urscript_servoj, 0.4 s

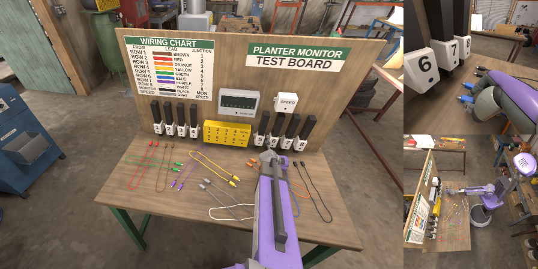R joints 29 73 81 -43 -43 111, 610 -391 876, 52 -11 -85, -24 -97 -2, 0, tips 15 39 120, 16 62 122, 6 34 83, -8 30 74, -17 31 65. Torso joints 705. Base. Camera 38 154 1692, 73 -14 -67, -19 -98 0
servoj([0.4999, 1.2724, 0.081, -0.7556, -0.7452, 1.9450])
rq_move(255)
set_thumb([0.015, 0.039, 0.120])
set_index([0.016, 0.062, 0.122])
set_middle([0.006, 0.034, 0.083])
set_ring([-0.008, 0.030, 0.074])
set_little([-0.017, 0.031, 0.065])
set_torso([0.705])
set_base([0.000, 0.000, 0.0000])

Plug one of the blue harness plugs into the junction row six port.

servoj([0.4807, 1.3089, 0.074, -0.7393, -0.7908, 1.9292])
set_thumb([0.020, 0.067, 0.104])
set_index([0.022, 0.030, 0.108])
set_middle([0.007, 0.032, 0.076])
set_ring([-0.008, 0.029, 0.068])
set_little([-0.016, 0.030, 0.060])
